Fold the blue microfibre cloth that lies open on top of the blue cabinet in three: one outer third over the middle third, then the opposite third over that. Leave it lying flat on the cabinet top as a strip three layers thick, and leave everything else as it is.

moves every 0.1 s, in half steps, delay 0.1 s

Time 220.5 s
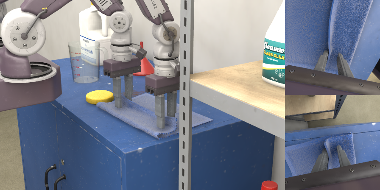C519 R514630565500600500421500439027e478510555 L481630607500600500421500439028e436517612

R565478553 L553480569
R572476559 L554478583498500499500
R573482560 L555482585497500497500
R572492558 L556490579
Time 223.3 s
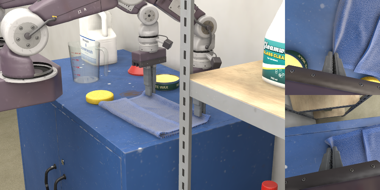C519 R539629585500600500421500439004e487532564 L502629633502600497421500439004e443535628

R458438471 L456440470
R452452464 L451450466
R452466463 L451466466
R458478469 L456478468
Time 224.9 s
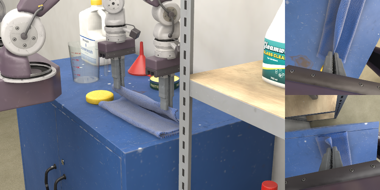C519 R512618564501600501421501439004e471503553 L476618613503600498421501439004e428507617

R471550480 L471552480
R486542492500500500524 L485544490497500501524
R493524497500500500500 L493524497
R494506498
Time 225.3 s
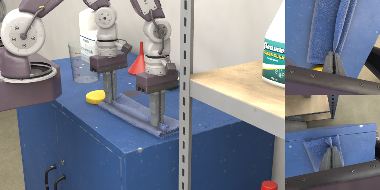C519 R507628560500600500421500439015e474505552 L471628608502600497421499438004e430509614

L494498500
hold
hold
hold
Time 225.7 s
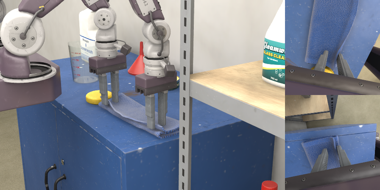C519 R507628560500600500421500439028e474506552 L470628608502600497421500439028e430510614

hold
hold
hold
R476484484 L478484485
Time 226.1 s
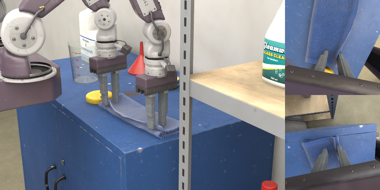C519 R507628560500600500421500439028e474506552 L470628608502600497421499439028e430510614

R458466469500500500512 L458466471500500500512
R460436465 L455436472
R474410473500500500524 L465412485500500500524
R491402479 L474402501
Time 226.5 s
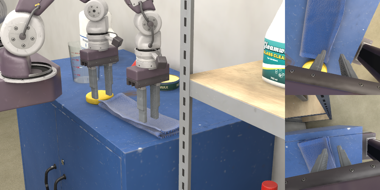C519 R501619554500600501421501439045e468499548 L464619603502600497421500438052e424503612

R505406482497500501507 L480406514500500500508
R510418485 L487418517
R509434488499500502500 L490436515
R505462493 L493462508
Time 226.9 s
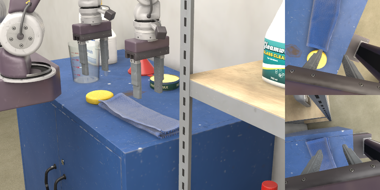C519 R501600550500600500421500439060e455490544 L460600605503600497421500438060e410493614

R501486498 L497486503
hold
hold
hold
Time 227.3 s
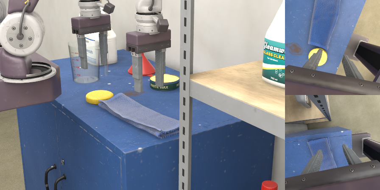C519 R502597550500600500421500439060e452489543 L459597606502600497421500438060e407491615

hold
L504524501500500500481
L511550504500500500460
L516568508500500500460
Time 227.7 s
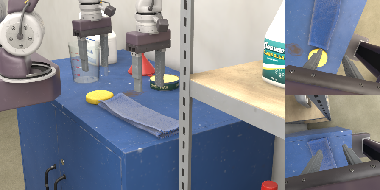C519 R502597550500600500421500439060e452489543 L460601606502600497421500438050e408492615

L520574510500500500465
L521576512
L524572516
L528568521
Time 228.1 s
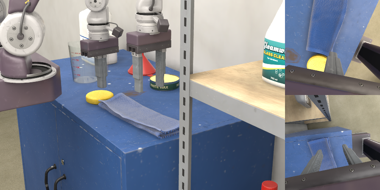C519 R502597550500600500421500439060e452489543 L465617608501600497421499438000e420500614

L534560528
L536544529
L536528529
L529516526
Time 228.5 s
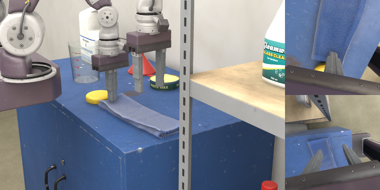C519 R502597550500600500421500439060e452489543 L473629614501600497421499438000e431510617

L520508520
hold
L501498503
hold
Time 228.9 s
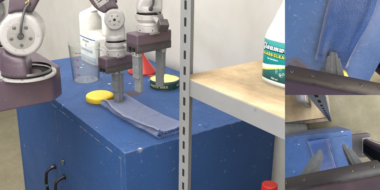C519 R502597550500600500421500439060e452489543 L477630617502600497421499438000e434514619

hold
hold
L499480502
L500460504
L506456507
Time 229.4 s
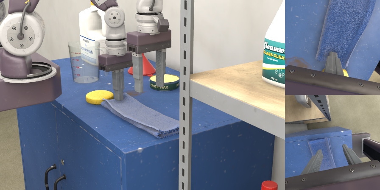C519 R502597550500600500421500439060e452489543 L477628617502600497421500438000e433513619

L507462509
L506476507
hold
hold
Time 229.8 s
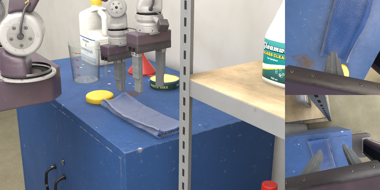C519 R502597550500600500421500439060e452489543 L479621619502600497421500438000e430510620

hold
L499516502
L500532504
L502532505
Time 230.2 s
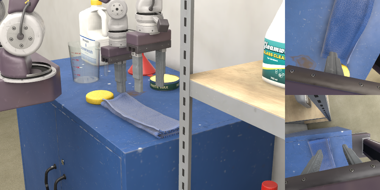C519 R502597550500600500421500439060e452489543 L479624619502600497421500438000e431511620

L506524507
L511514511
L514506514
L516500515
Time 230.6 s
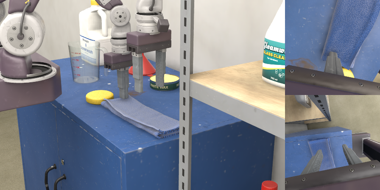C519 R502597550500600500421500439060e452489543 L481628621502600497421500439000e434515621

L514498514
L507498509
hold
hold
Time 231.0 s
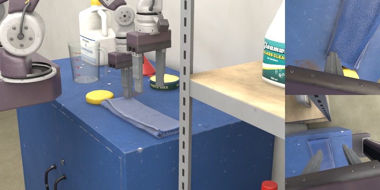C519 R502597550500600500421500439060e452489543 L484629623502600497421500438000e436517622

hold
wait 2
L501498503
L502492505500500500510
L499474504
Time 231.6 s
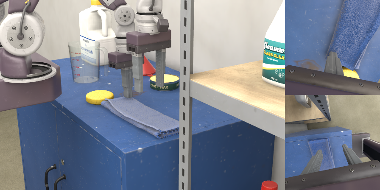C519 R502597550500600500421500439060e452489543 L484628623502600497421500438000e436517622

L496450500500500500529
L488430498
L481420495500500500518
L477418493
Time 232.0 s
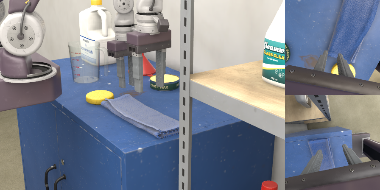C519 R502597550500600500421500439060e452489543 L483617623502600497421500438042e432512622

L476424495500500500513
L478438496
L481452495
L488470498
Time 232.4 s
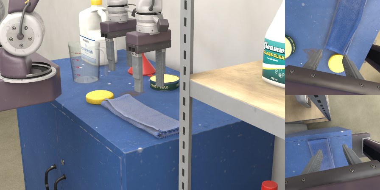C519 R502597550500600500421500439060e453489543 L479602622503600497421501438061e423502621

L494488500
hold
hold
hold
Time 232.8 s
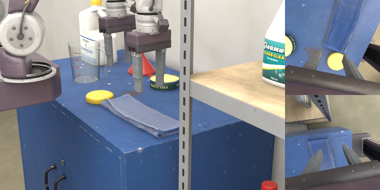C519 R502597550500600500421500439060e452489543 L478600622502600497421500438061e421500621

hold
hold
hold
hold
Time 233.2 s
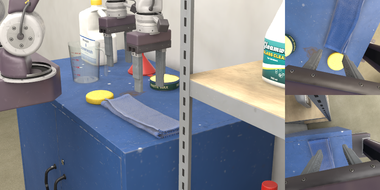C519 R502597550500600500421500439060e452489543 L478600622502600497421500438061e421500621

hold
hold
hold
hold
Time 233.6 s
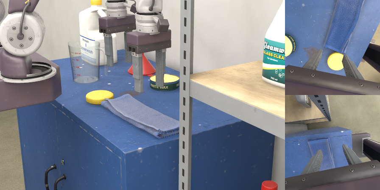C519 R502597550500600500421500439060e452489543 L478600622502600497421500438061e421500621

done
